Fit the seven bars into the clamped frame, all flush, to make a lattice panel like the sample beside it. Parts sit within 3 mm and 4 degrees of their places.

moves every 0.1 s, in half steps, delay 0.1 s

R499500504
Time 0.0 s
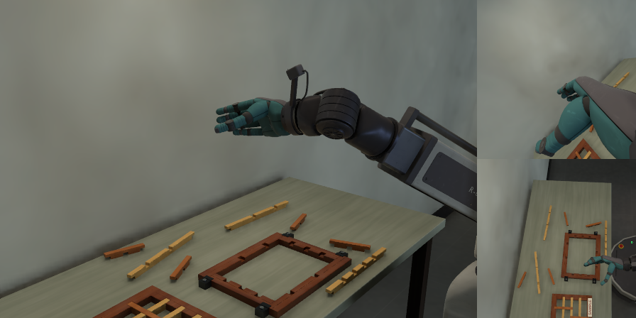C518 R489560494403525496496500600093t515490622i521603619m504605623r487605619l472601598e560564476

hold
Ri501500500r500493502l500498501
Ri502500500m501500500r500464501l501481507
Rm502500500r501442485l504457503
Rm502500500r503441464l509441481
Ri501500500r504464462l509453467
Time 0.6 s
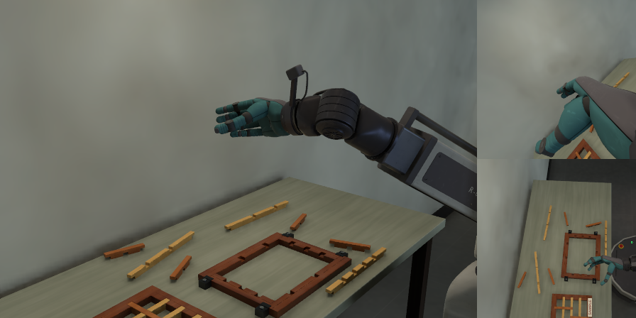C518 R489560494403525496496500600093t515490622i523603619m505605623r487568620l473580605e560564476

Rr503486473l506477474
Rr501498490l503494488
Rr500499495l502498494
R497504505501500498500t500504500i500497501m500496500r500499497
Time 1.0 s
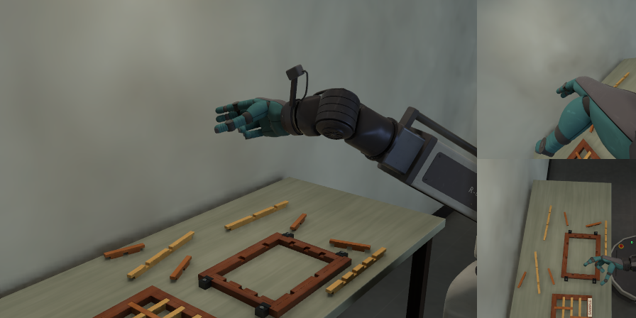C518 R489560494403525496496500600093t515490622i524603619m506605623r491533581l481533575e560564476

R490512508502498492500t500507500i500494502m500493500
R478522513505496487500t500510500i500491503m500490500
R468532519507494483500t500511500i500492502m500489500
R459544522510492478500t500511500i500492502m500489500
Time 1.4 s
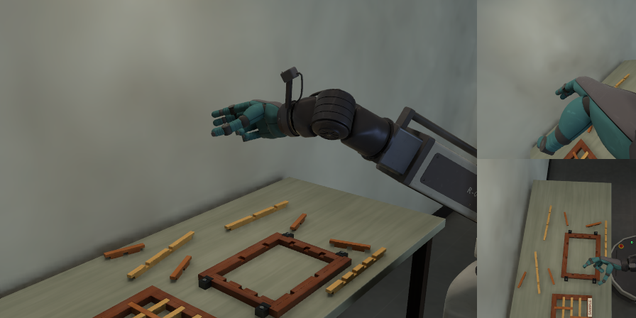C518 R487563495405530496495498600086t515497622i524597621m506598623r491532578l481532571e558564477

R453556529511488472500t500511500i500491501m500489500
R450562532513486468500t500509500i500490501m500490500
R449566538513486466500t500507500i500489500m500490500
R448568540513484468500t500506500i500489500m500489500
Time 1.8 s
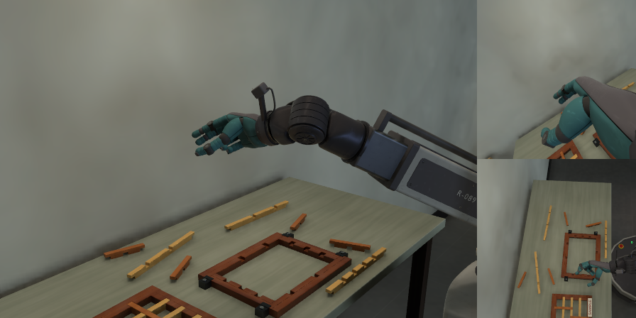C518 R477575500413548492486491599059t515510622i524586623m506584623r491532578l481532571e549567483

R450570543513482468500t500505500i500491500m500495500
R452572547511482468500t500506500i500496500m500496500
R453576552510480470500t500501500m500499500
R457576555510478471500t500507498i499493499m500492498r500499498l501500498
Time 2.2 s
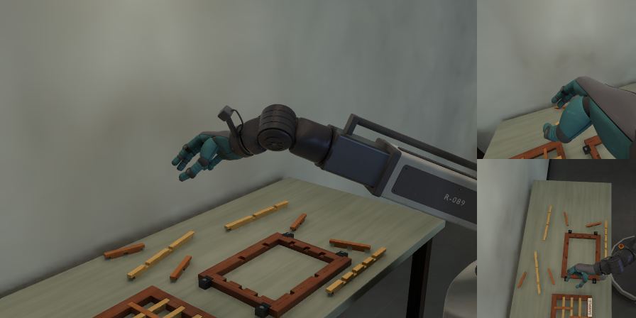C518 R467591508428568487471487595042t515518622i524574623m506575623r491532578l481532571e537572493

R460578560510478471500t500497500i500499500m500499500r500499500l501501500
R460578564509478473500t499500500
R462578566507476475500t500502500i500501500m500501500
R467578570506476477500t501517496i499493499m500493498r500500497l501500498
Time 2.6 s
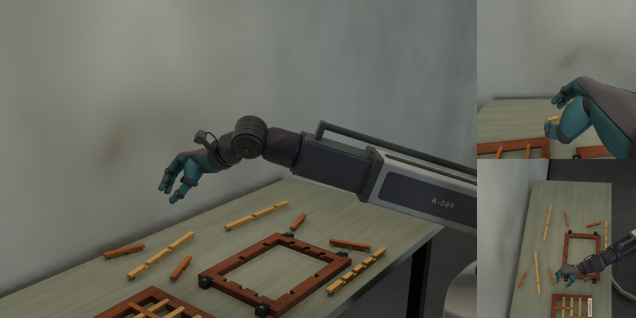C518 R458608520445582482454488588038t515519622i524572623m506572623r492531578l482532570e526579506

R471578573505476481500t500501500i500501500m500501500r500500499l501500500
R474576574507476483500t500497501l500500501
R476574576506476485500
R479574579504476486500
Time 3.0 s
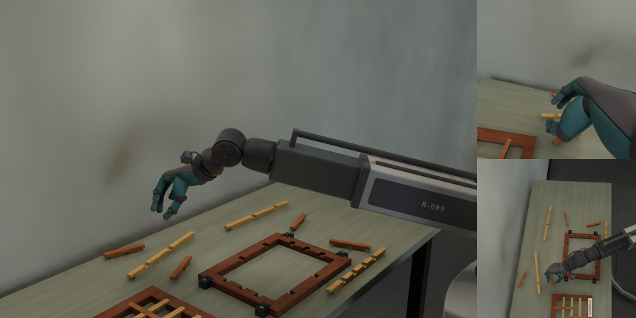C518 R452625534462590478437493577033t515524621i523572623m506571622r492531578l482532570e516588523

R483572582503476488500
R486570583504478493500
R490568584503478495500
R495566583503480497500
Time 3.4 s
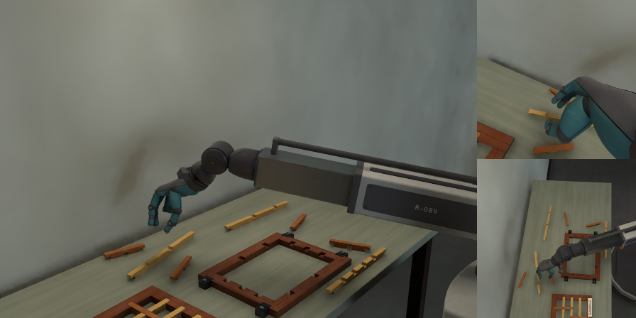C518 R448641550474593475424496565036t515522622i524573623m506573623r492531578l481532571e509599542

R495562581505482497500
R498556572504484499500
R501546560502488501500
R502532546502492501500
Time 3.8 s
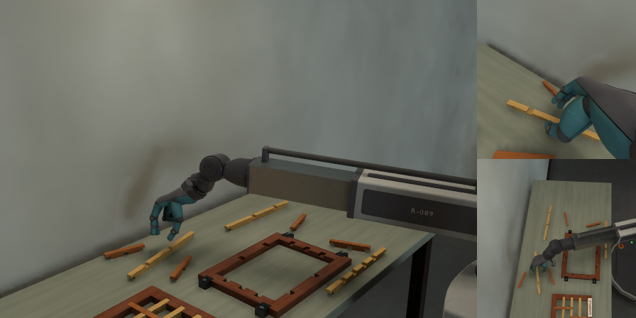C518 R447654567479594474416497554036t515522622i524573623m506573623r492531578l481532571e507610560

R502522532502494501500
R502510517
R502504509
hold
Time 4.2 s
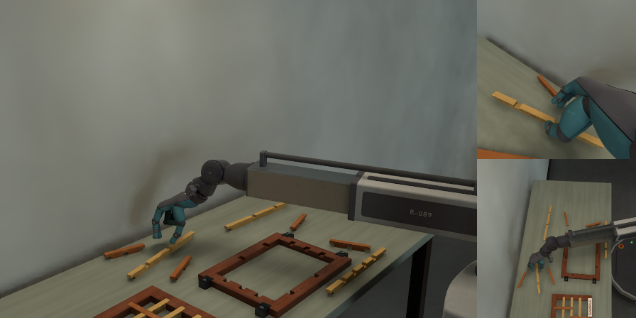C518 R447659574480594474413496550036t515522622i524573623m506573623r492531578l481532571e507614567

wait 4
R501498502
hold
hold
hold
R499502502
R498506499
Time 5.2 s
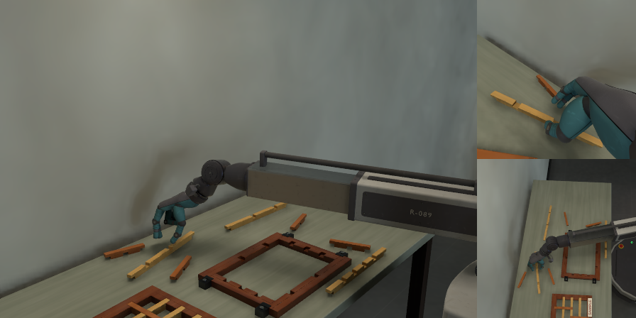C518 R448659574480595474413496550036t515522622i524573623m506573623r492531578l481532571e507615567

R496510499
R496510499
R498510501
R498510499500498500500
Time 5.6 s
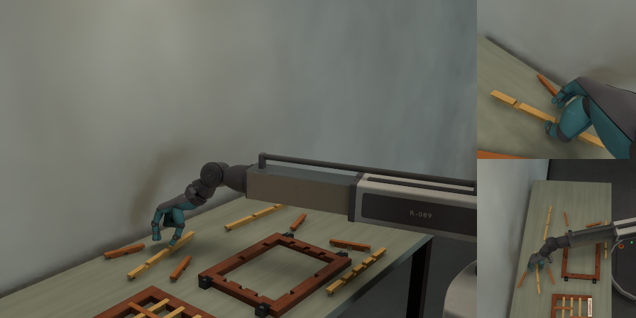C518 R447661574480595474413496550036t515522622i524573623m506573623r492531578l481532571e506616567

R496510499
R496510499
R498510499
R498510499
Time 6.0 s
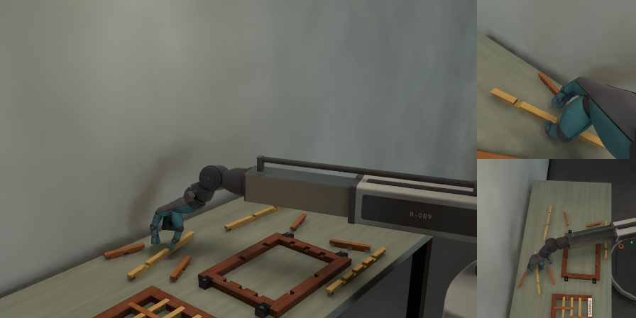C518 R446664573481595474413496549036t515522622i524573623m506573623r492531578l481532571e505618567

R498510501
R499510502
R499512502
R502512501
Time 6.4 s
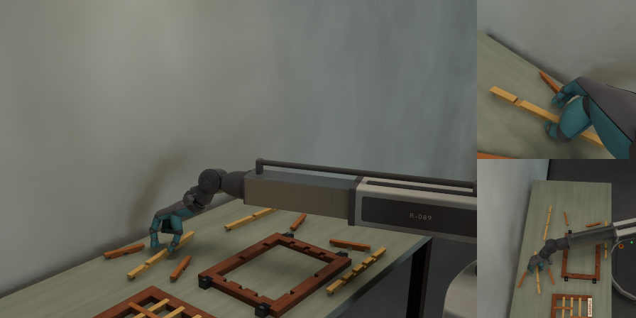C518 R446666573481595474413496549036t515522622i524573623m506573623r492531578l481532571e505620567

R502512501
R501510502
R499510502
R499510502
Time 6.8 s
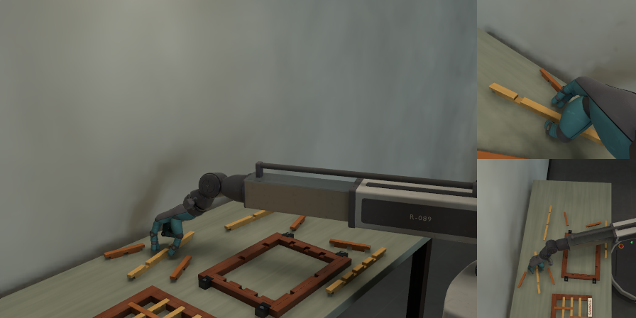C518 R446668573481595474413496549036t515522622i524573623m506573623r492531578l481532571e505622567

R500512500
R501512502
R501510502
R501498502
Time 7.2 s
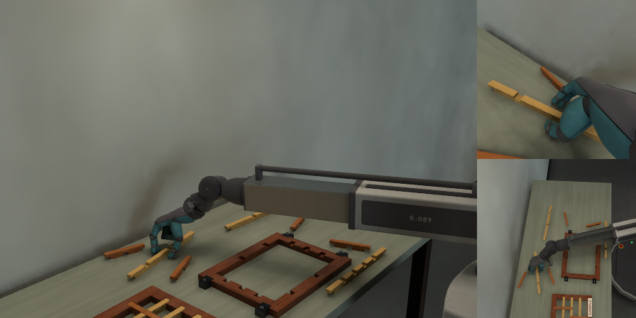C518 R445670573480595474413495549036t515522622i524573623m506573622r492531578l481532571e505624567

Rt499500500
hold
R500500500
hold
hold
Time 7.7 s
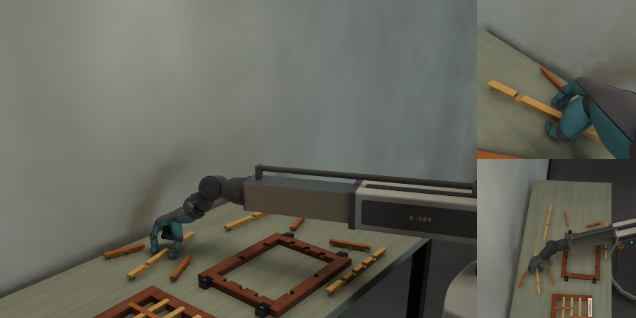C518 R445670573480595474413496549036t515522622i524573623m506573623r492531578l481532571e505624567

R500498500499500502500t500503500i500497500m500497500
R500496500501500502500t500505500i500496500m500496500
Ri500495500m500496500
Rt500504500i500495500m500496500
Rt500504500i500495500m500496500
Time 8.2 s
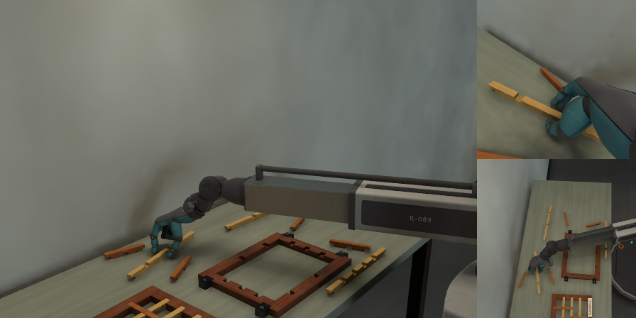C518 R445670573480595475413494549028t515526622i524569623m506569623r492531578l481532571e505624566

Ri500495500m500496500
Rt500504500i500495499m500496500
Rt500504500i500495499m500496500
Rt500504500m500496500
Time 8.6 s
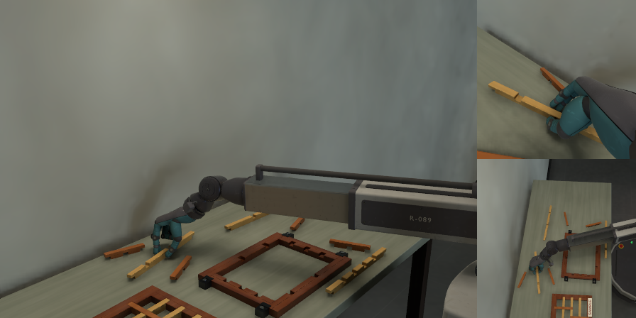C518 R445670573480595475413494549019t515530622i524563623m506564623r492531578l481532571e505624566

Rt500504500i500499500m500496500
Rt500502500m500496500
Rt500499500i500504501m500495500
Rt500504498i500501500m500499499l501500500
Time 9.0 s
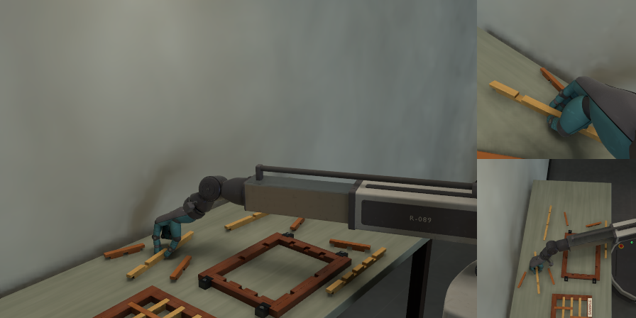C518 R445670573480595475413494549012t515533622i524561622m506560623r492531578l481532571e505624566

Rt501510497i499498500m500498498r500499497l501500497
Rt501514495i499495499m500496497r500499496l502499496
Rt501511496m500494497r500499496
Ri500495499m500492497r500499496l502499496
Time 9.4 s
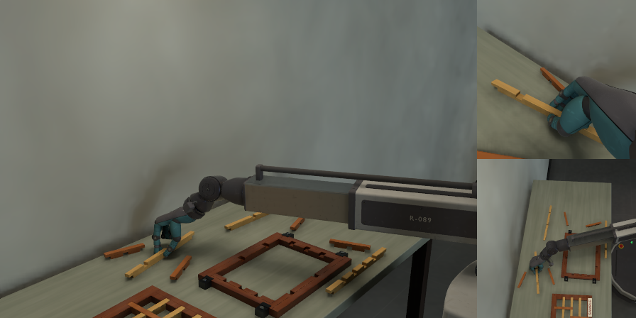C518 R445670573480595475413494549010t516536621i523562623m506561623r492530576l482532568e505624566

Rt500509497r500499496l501499496
Rr500499496l501499496
Ri499496499r500499496l501500496
R501496502t500511496r500499496l501500497
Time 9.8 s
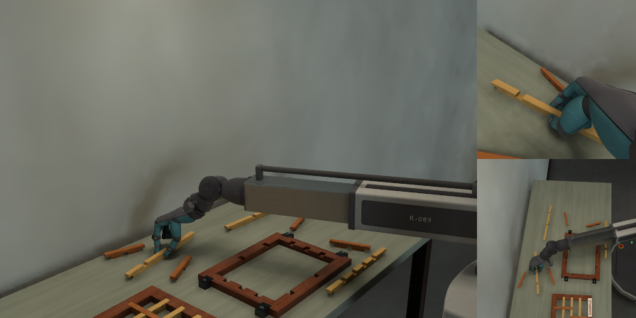C518 R445670573480595475413494549010t516535621i524561623m507560623r492529572l483530563e505624566

R502486501r500499496l501500497
R503472503r500499496l500500498
R513458512
R528450526500502500500
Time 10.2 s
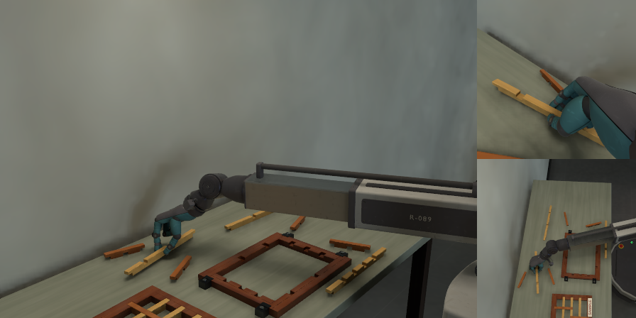C518 R446666573480595475413494549010t516535621i523561622m507560623r492528567l483530558e506619567

R550456544499504502500r500501498l500501499
R570468558499506502500
R580482564500506500500
R586492566502508501500r500501498
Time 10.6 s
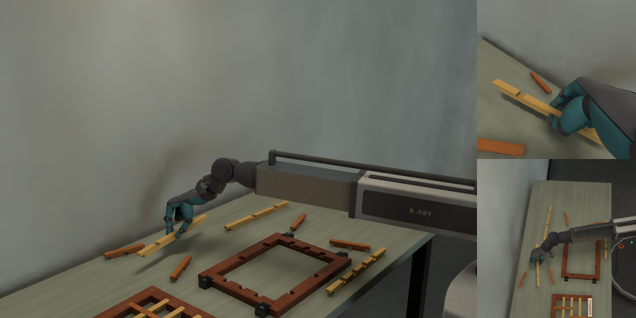C518 R455658581478594475414493551010t516535621i523561622m507560623r492528565l483531557e515614572

R591498563502508501500
R592500559500508500500
R594500558500506500500
R595500554502506501500
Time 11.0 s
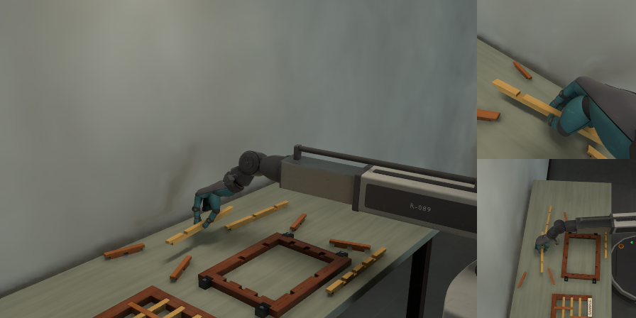C518 R473657594476594477417493556010t516535621i523561622m507560623r492529564l483531557e532614580

R596502550502508501500
R597502546500508500500
R597502542500508500500
R592502536502508501500
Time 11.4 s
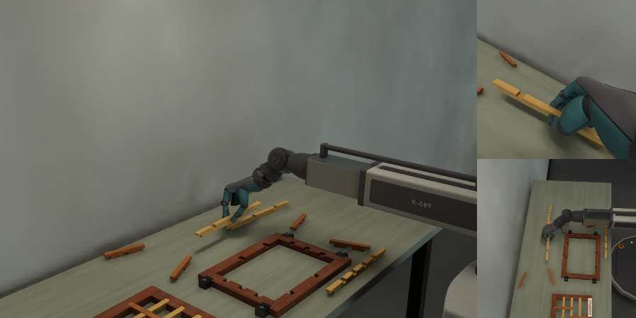C518 R494658605474594479421491560010t516535621i523561622m507560623r492529564l483531557e550614586

R580510527502506501500
R563516521500504500500
R542516515501504498500
R524514510
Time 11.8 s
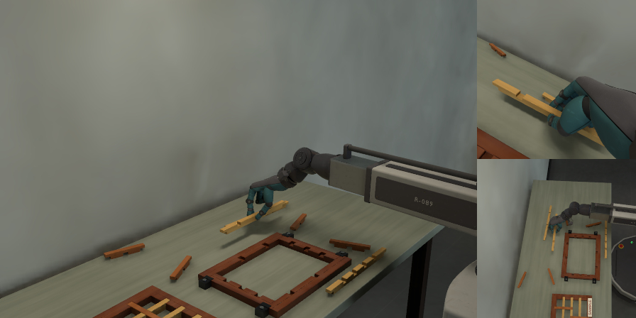C518 R510659611472594481423490564010t516535621i523561622m507560623r492529564l483531557e566616588

R509510504
R502504501
hold
hold
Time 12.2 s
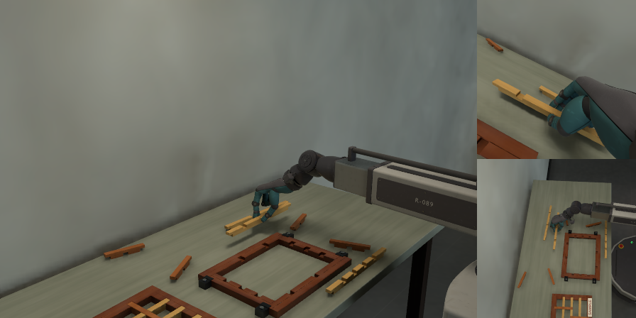C518 R514662612473594482424490564010t516535621i523561622m507560623r492529564l483531557e568618588

hold
B495503500
B487509500
B476515500
R501496496t500510497m499493497r499500498 B468521500
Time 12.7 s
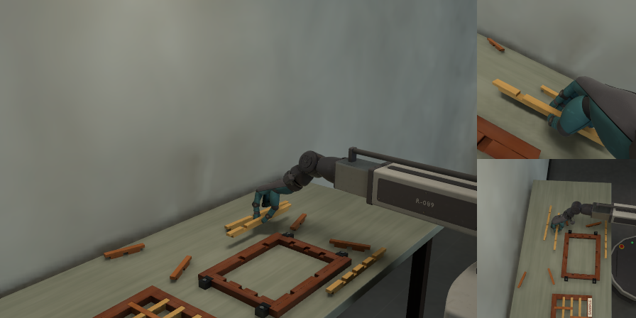C518 R514662610473594481424491564010t516535621i523561622m507560623r492529564l483531557e569618586

B460526501
B454529501
B450532501
B447534500
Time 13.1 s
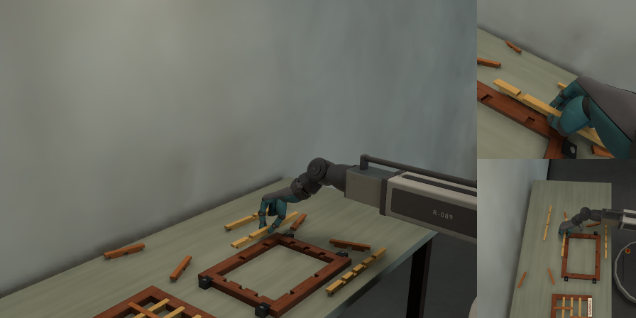C518 R518662591473595482424491564010t515535622i523561622m506560622r492529564l483531556e573618567

B446535500
B448533500
B451531501
B456528501
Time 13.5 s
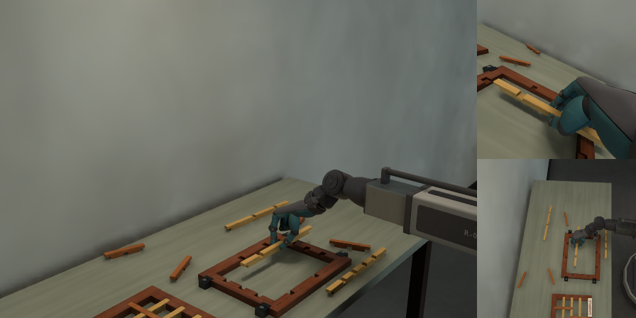C518 R525661565473595482424490564010t515535622i523561622m506559622r492529564l483531556e579618541

B463524501
B471519500
B480513500
B490506500
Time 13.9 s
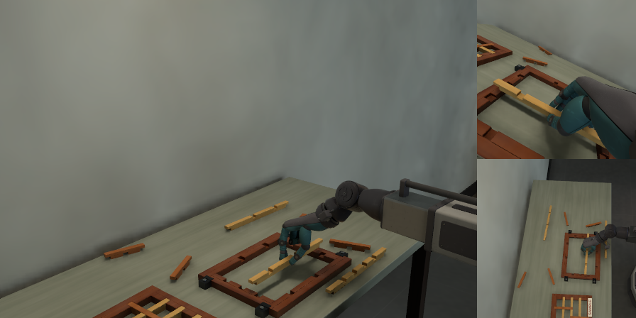C518 R529661546473595482424490564010t515535622i523561622m506559622r492529564l483531556e583618522

hold
hold
hold
hold
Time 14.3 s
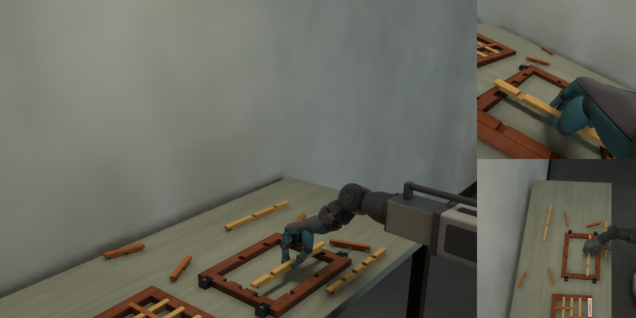C518 R529662543473595482424491564010t515535622i523561622m506559622r492529564l483531556e584618520

R505506503496498499500
R509512504494494498500
R507516504
R503518503
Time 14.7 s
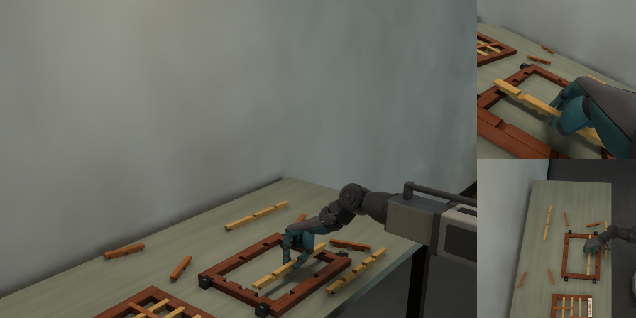C518 R530663543474594479423492563010t515535622i523561622m506559622r492529564l483531556e585618521

R501520502
R499522502
R499522502
R499518502
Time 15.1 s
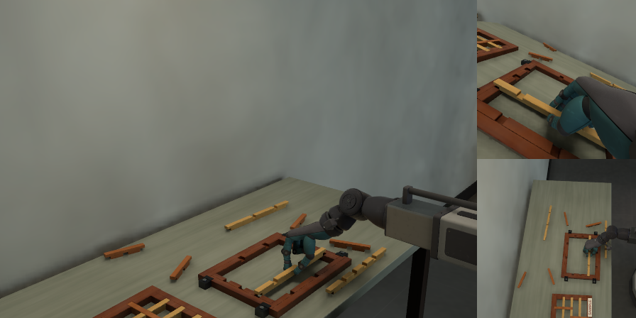C518 R531667544474594479422493562010t515535622i523561622m506559622r492529564l483531556e585622522

R501512502
hold
hold
hold
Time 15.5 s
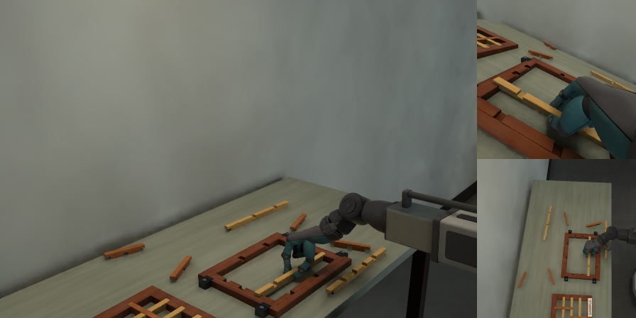C518 R531669544474594479422492562010t516535622i523561622m506559622r492529564l483531556e585624522

R500504500
R502506501
R500506500
R498506501
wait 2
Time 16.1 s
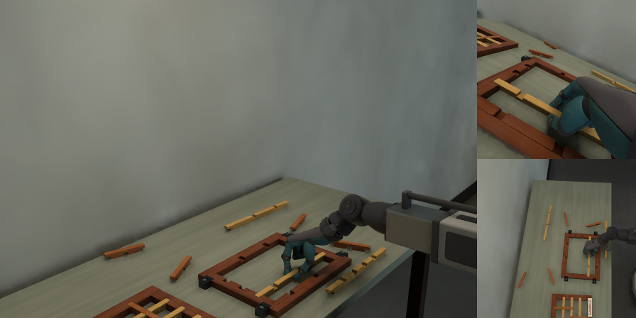C518 R531670544474594479422493562010t515535622i523561622m506559622r492529564l483531556e585624522

Rt500508497i500498499m500496498r500500499
Rt500503499i500499500m500498499
Rt500499500i500501500m500501500r499500500
R500498500r499500500
Rt500499500i500501500m500501500r500500499
R499500502t500499500i500501500m500501500r500500499
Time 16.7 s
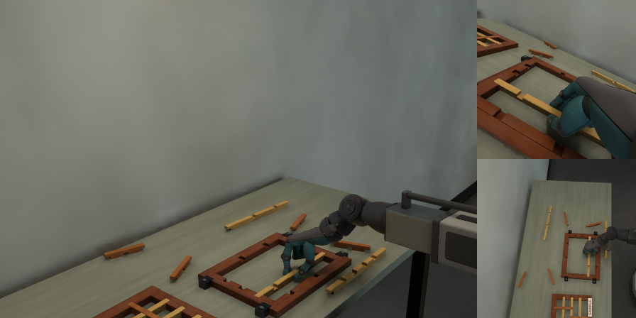C518 R531670544474594479422493562013t515534622i523562623m506561623r492529564l483531557e585624522

Rt500497500i500503500m500503500
R499500502t500493500i500507500m500507500r500500503l500499504
Rt500493500i500508500m500508500l500500505
Ri500505500r500501509l500500506
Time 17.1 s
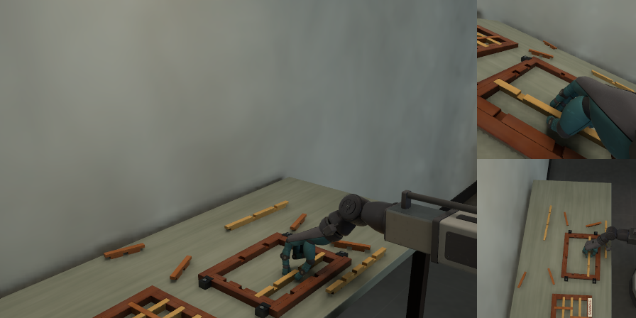C518 R531670544474594479422493562020t515530622i523565623m506564623r492529565l482531557e585624522

Ri500501500l501500506
R499496502r500501504l500501508
R499484502r499502505l500502507
R506470502r499501503
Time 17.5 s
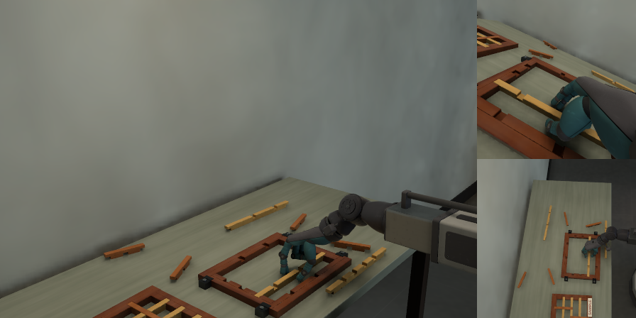C518 R531670544474594479422493562029t515526622i523570623m506570623r492530574l483531565e585624522

R517458505r500501503
R536452512498502499500
R563458519499504498500l500500501
R587470523499504496500l500500501
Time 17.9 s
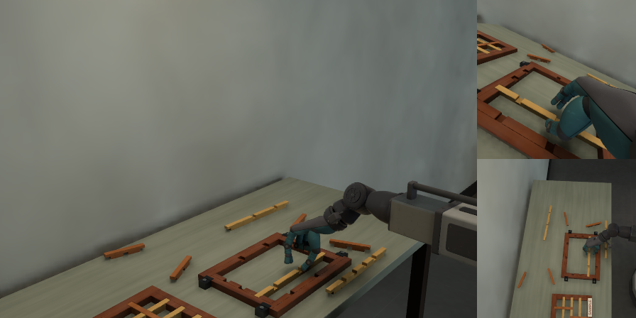C518 R535662545474594479422493563030t515525622i523570623m506570623r492531578l482532570e588617522

R600486522497504495500
R602496521497504495500
R599506516499504496500
R590516511499504496500
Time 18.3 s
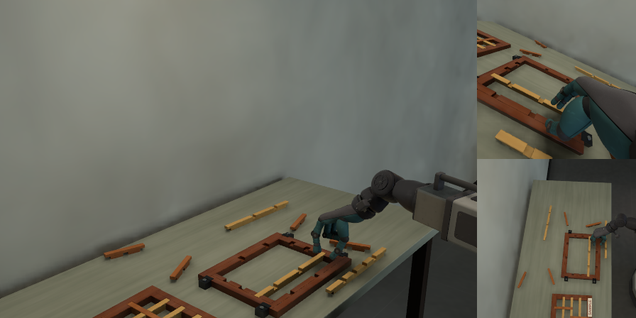C518 R554657549476595478424496565030t515525622i523570623m506570623r492531578l482532570e604613524

R577522508
R559520505499502496500
R539518502
R522514502
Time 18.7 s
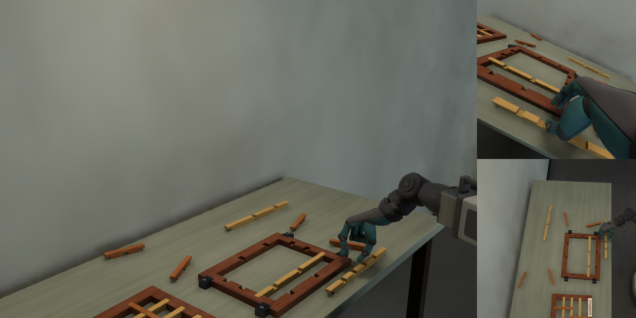C518 R571661551477595478426497567030t515525622i523570623m506570623r492531578l482532570e617615524

hold
R501502502
hold
hold
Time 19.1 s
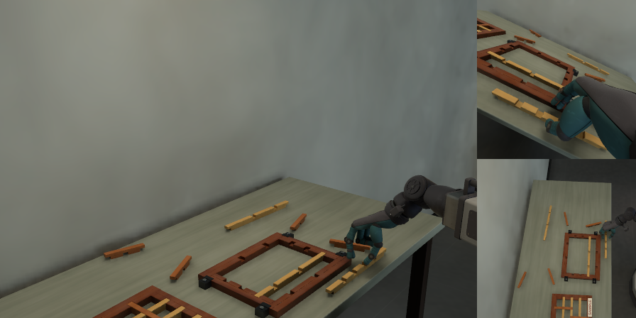C518 R574663551478595479426498567030t515525622i523570623m506570623r492531578l482532570e619616524

hold
hold
hold
R498502499
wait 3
R499504504498500499500
R499508504
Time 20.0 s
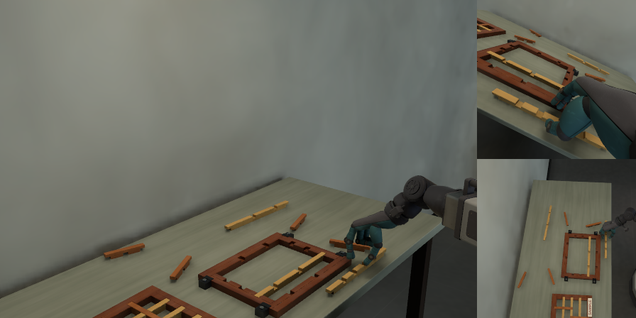C518 R574663551478595479426498567030t515525622i523570623m506570623r492531578l482532570e619617523

R501512504498502499500
R501512502
R499512502
R499512502
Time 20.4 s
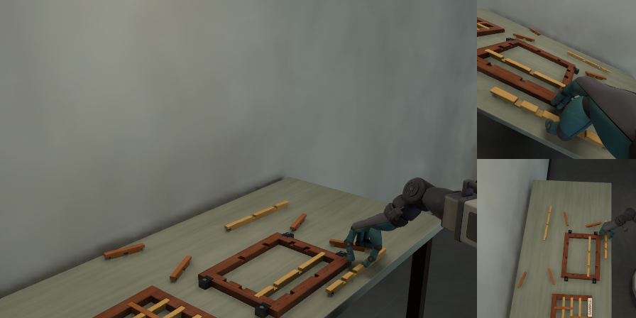C518 R574665551478595478427499568030t515525622i523570623m506570623r492531578l482532570e619618524

R499512502t500503500i500497500m500498500
R499512502t500505500i500496500m500496500
R499512502t500505500i500495500m500496500
R499512502t500505500i500495500m500496500
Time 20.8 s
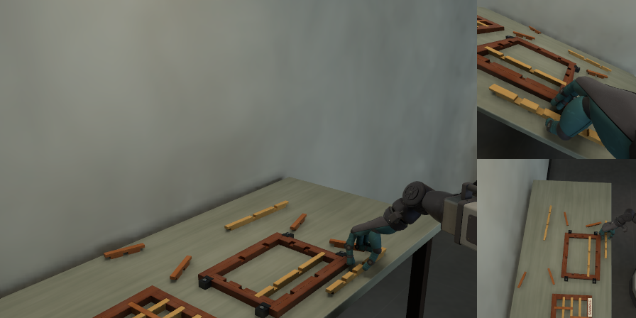C518 R574667551478595478427499568025t515528622i523567623m506568623r492531578l482532570e619620524

R499512502t500504500i500495500m500496501
R498510499t500504500i500495499m500496500
R498506499t500504500i500496499m500495500
R500504500t500504500m500494500
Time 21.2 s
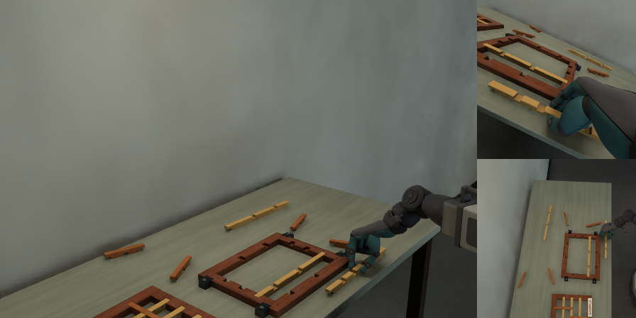C518 R574670551478595478427499568014t515533622i523561623m506563623r492531578l482532570e619622524

Rt500499500i500503501m500495500
Rt500504498i500502500m500499499r500500499
Rt501509497i499499500m499497498r500499497l501500498
Rt501514495i499495499m499495497r500499496l502499496
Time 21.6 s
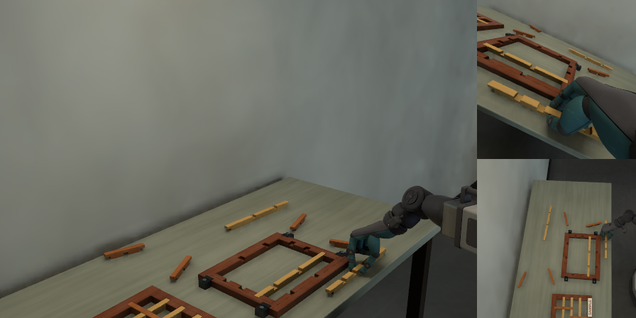C518 R574670551478595478427499568013t515533622i524562623m507560624r492531578l482532570e619622524

Rt500510496i500497499r500499496
Ri500496499m500493497r500499496l502499496
Rt501509497r500499496l501499496
Rr500499496l501499496
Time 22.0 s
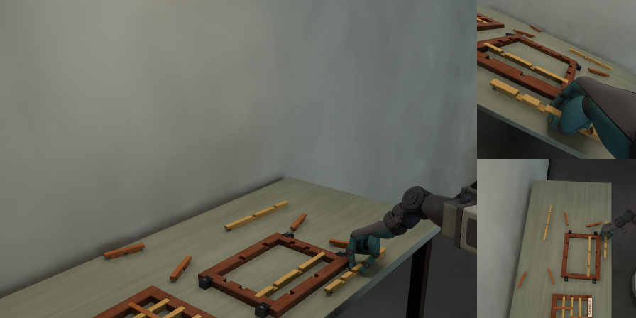C518 R574670551478595478426499568010t516536621i524561622m506561623r492530574l483531566e619622524

Rt500510496r500499496l501499496
R502500494r500499496l501500497
R504500486r500499496l500500498
R505500483t500510497r500499496l500500498
